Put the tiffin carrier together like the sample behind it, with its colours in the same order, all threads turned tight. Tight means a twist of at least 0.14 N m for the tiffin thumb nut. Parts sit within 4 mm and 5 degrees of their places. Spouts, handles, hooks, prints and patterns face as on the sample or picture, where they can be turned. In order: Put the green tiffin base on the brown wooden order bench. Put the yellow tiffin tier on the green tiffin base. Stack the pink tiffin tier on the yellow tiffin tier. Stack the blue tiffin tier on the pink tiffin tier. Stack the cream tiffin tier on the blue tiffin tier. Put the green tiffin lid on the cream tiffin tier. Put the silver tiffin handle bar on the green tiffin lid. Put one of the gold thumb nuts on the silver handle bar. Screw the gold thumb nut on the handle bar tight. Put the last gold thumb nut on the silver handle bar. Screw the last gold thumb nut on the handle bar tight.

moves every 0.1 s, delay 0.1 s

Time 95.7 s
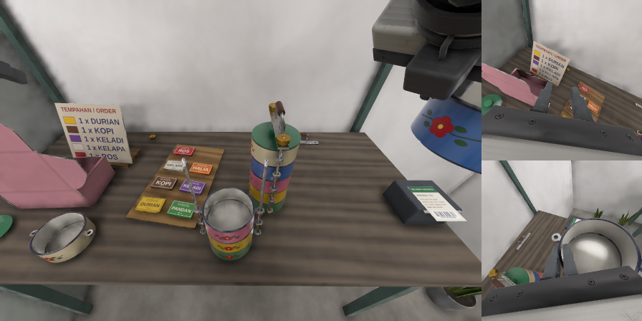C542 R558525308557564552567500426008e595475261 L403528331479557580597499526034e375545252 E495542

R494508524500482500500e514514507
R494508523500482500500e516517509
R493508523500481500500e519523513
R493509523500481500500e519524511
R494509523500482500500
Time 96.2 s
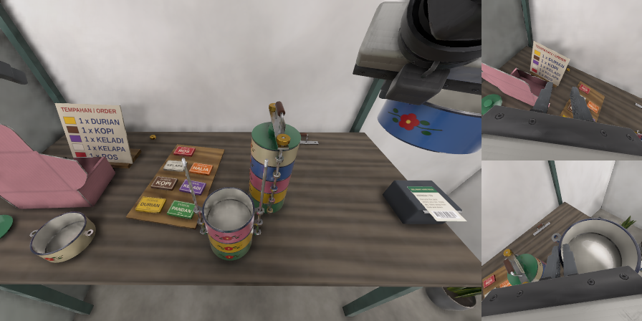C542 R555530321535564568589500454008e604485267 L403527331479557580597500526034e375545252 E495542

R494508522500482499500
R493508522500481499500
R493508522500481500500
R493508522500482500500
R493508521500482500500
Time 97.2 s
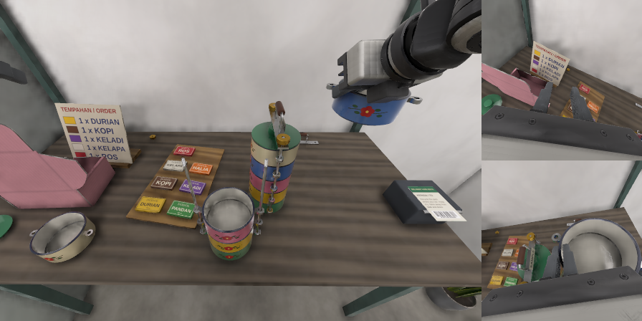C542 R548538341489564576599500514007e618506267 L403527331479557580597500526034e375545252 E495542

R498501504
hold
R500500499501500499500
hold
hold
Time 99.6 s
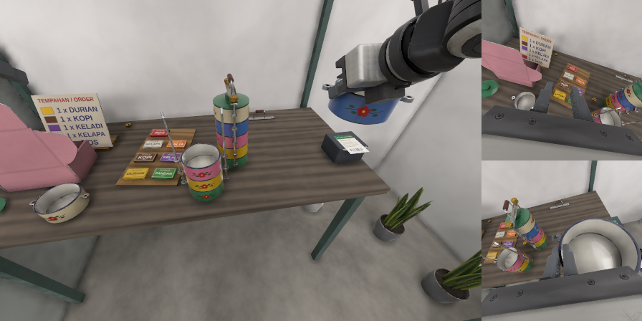C542 R548538342488564576599500515007e618506267 L403527332479557580597500526034e375545253 E495542

R499500502 L499501500 B476501488
L498501501 B489500495
hold
hold
R500500500
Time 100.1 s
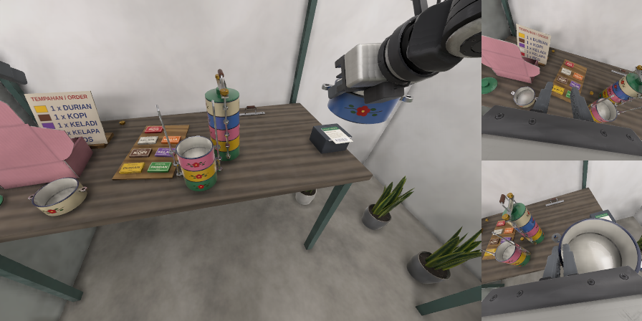C542 R548538342488564576599500515007e618506266 L403528331479557579597500526034e375545252 E495542

hold
hold
hold
R489500497500497500500
R476500494500493500500
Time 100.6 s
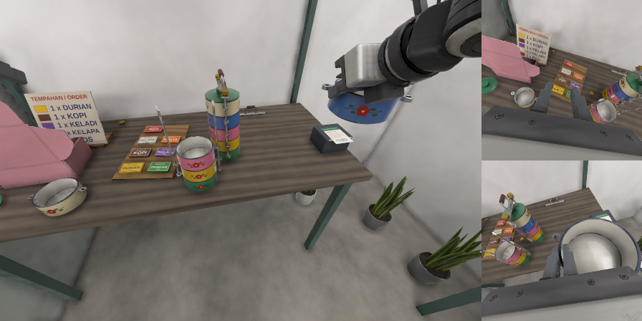C542 R546538341487564576599500517007e618505267 L403527331479557579597500526034e375545252 E495542

R463499491500489499500
R455499489500487499500
R450499487500486500500e478481517
R449500487500485500500e476481517
R450499487500485500500e475483518
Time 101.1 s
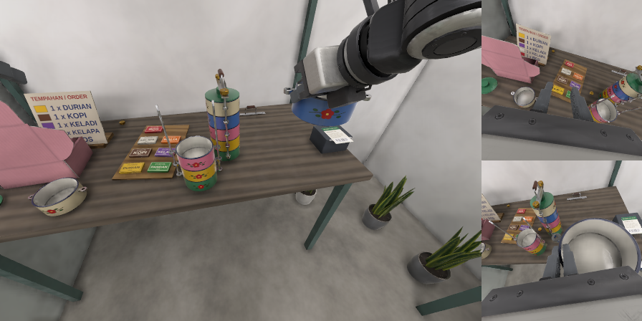C542 R522538336470564571592499540007e608496276 L403527331479557579597500526034e375545252 E495542

R450500487500486500500e473486519
R450499487500486500500e472487518
R452499487500486500500e472490517
R458499488500487500500e475492515
R465500490500489500500e478494512
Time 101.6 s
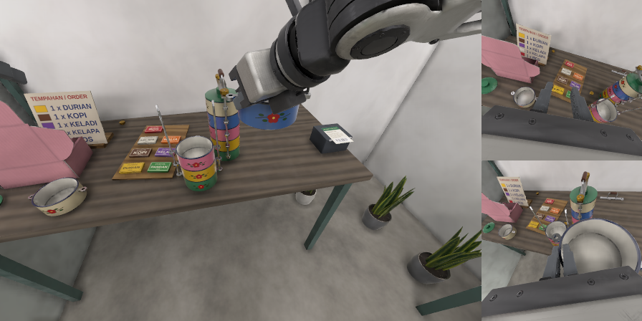C542 R495538328452564559577500563007e593490286 L403528331479557579597500526034e375545252 E495542

R473499493500492500500
R482499495501495500500
R491499498
R498499499500499500500
hold
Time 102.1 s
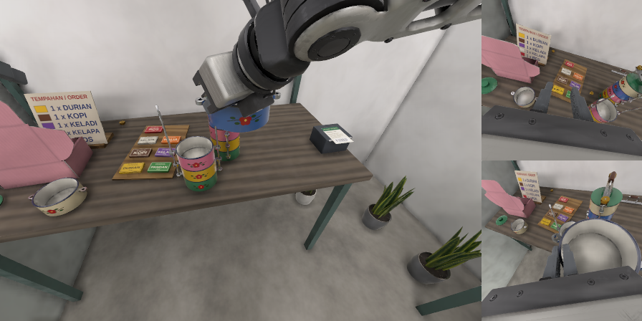C542 R488538327448564556573500568007e587489289 L403528331479557580597499526034e375545252 E495542

hold
R492500507
R482500515501500500500
R473500523
R467499529
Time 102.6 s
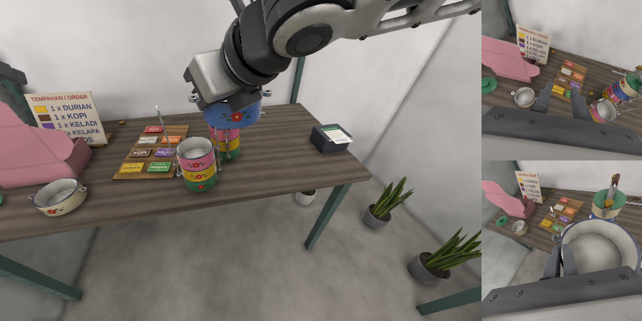C542 R481538332448564556573500569007e580489292 L403528331479557579597500526034e375545252 E495542

R464499531
R463499532e461505513
R463499532e461507512
R464500531e461510511
R466505529e462514511
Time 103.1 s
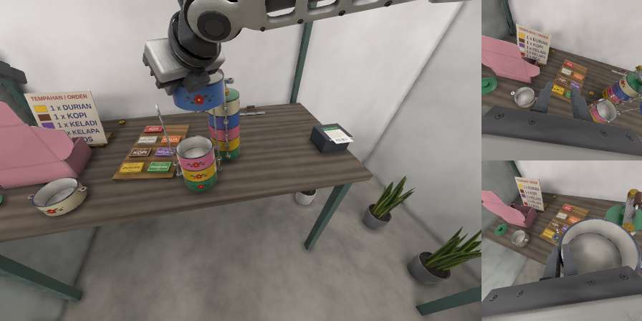C542 R461538350448564556573500569007e559493300 L403527331479557579597500526034e375545252 E495542

R470512526e466516509
R482521516
R494528506
R500525501
R501518500
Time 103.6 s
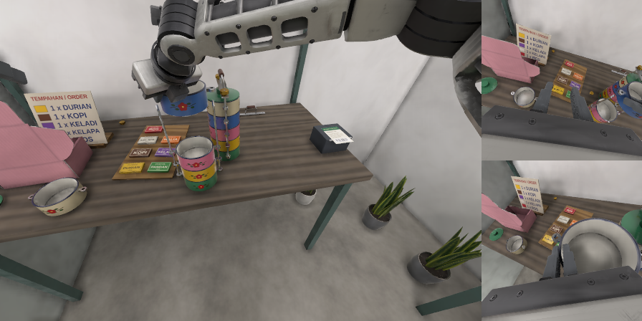C542 R453549357447564556573500569007e549501304 L403527331479557579597500526034e375545252 E495542

R500509500
hold
hold
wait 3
R501499501
hold
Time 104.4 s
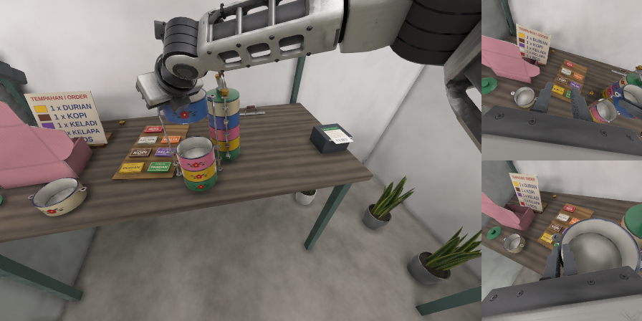C542 R453552357448564556573500568007e549502305 L403528331479557579597499526034e375545252 E495542

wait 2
R500500500
R499503500
R499505500
R499505500
R500505500
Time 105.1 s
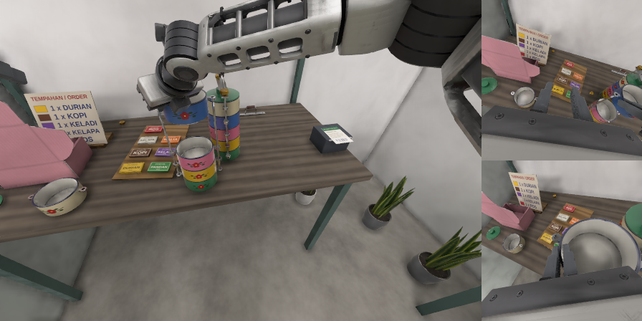C542 R453553357448564556573500568007e549503305 L403528331479557579597499526034e375545252 E495542

R500505500
R500506500
R500506499
R500505499
R500504500
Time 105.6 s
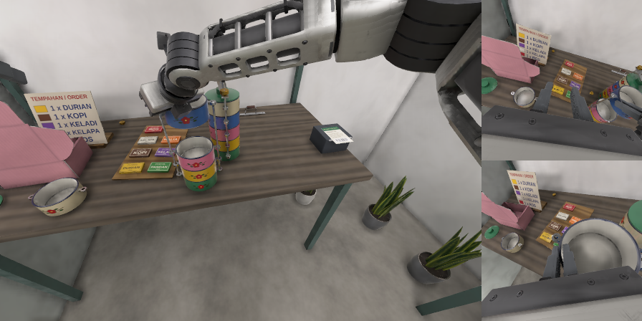C542 R453556357448564556573500568007e549504306 L403528331479557580597499526034e375545252 E495542

R500505500
R501505500
R501504500e499498499
R500502500
hold
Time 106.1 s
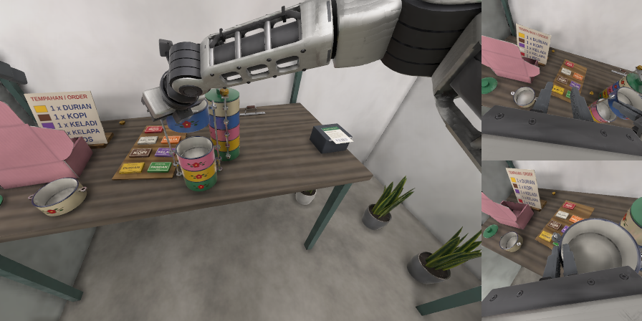C542 R453559357448564556573500568007e548504306 L403528331479557580597499526034e375545252 E495542

hold
hold
R500509500
R500520500
R500529499
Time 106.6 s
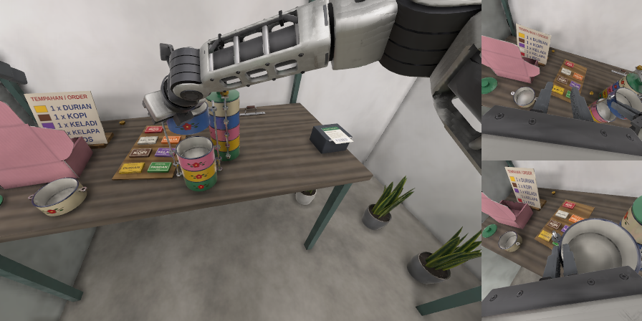C542 R453565357448564556573500568007e548507307 L403528331479557579597499526034e375545252 E495542

R500531499
R500531500
R501528500
R501521500500501500500
R500514500
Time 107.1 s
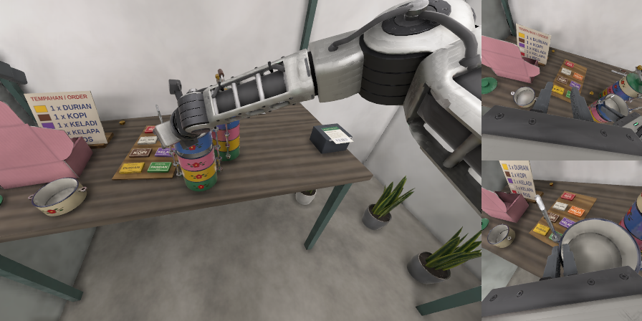C542 R453578357448564556573500568007e546516309 L403528331479557579597500526034e375545252 E495542

R500507500
hold
hold
hold
R500500500500500500527 L495510500500502500500
L490521499500505500500
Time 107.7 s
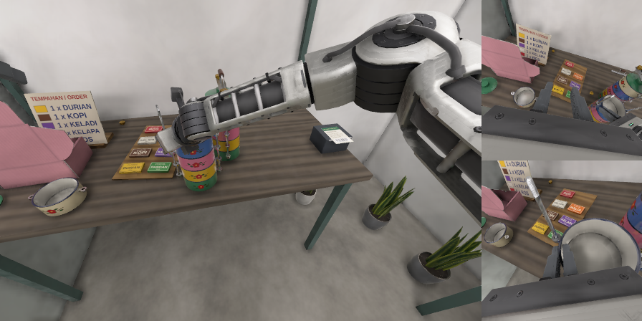C542 R453580357448564556573500568007e546517310 L403528332480557580597499525034e374545250 E495542

L486527498500507500500e488480446
L485529499500507500500e490453435
R501496500 L486532500500508500500e498434437
R501485500 L484537499500510500500e507438451
R505474500500501500500 L480542498500510500500e509457467
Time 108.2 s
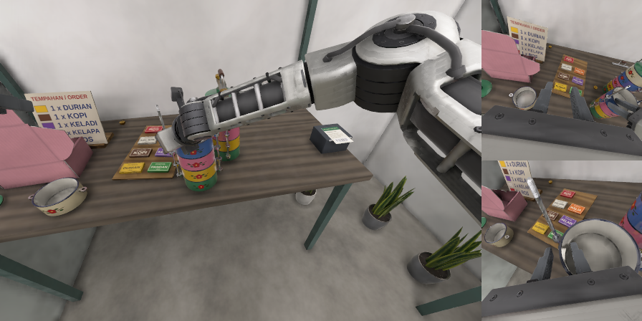C542 R453578357448564556573500568034e546515309 L395546331492557582600500510034e371522220 E495542

R516466499500504500500 L477544497500510499500
R529463499500507500500 L478545498500511499500
R537465498500509501500e530472490 L479543498500511500500
R539469498501510501500 L480541498500510500500
R538474498501509500500 L481537498500509501500
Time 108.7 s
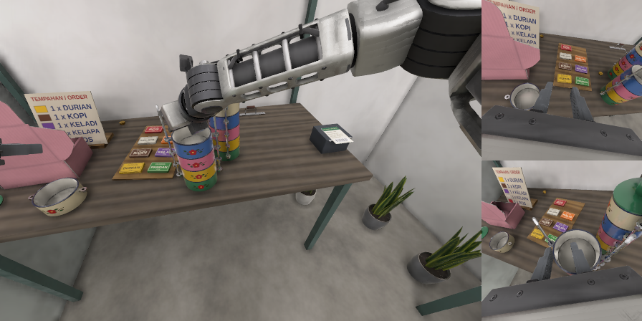C542 R466561356454563562580500560034e559502305 L384568330507558581600499492034e373517217 E495542

R537479498500508500500 L483534499500508501500
R538482498500508500500 L483534499500508500500
R541483498501509500500 L483536498500509500500
R544484498501510500500 L483537498500509501500
R548487498501510500500e534491483 L485535498500509501500
